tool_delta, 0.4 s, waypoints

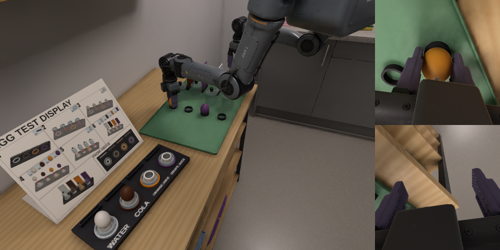R 254 588 1273, 0 100 0, 81 0 58, 94. L -101 648 983, 0 100 0, -43 0 90, 41. Base. Camera 680, -3 63 78, 100 4 0

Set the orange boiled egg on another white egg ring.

R500500500 L512481464500500499496 B500500500
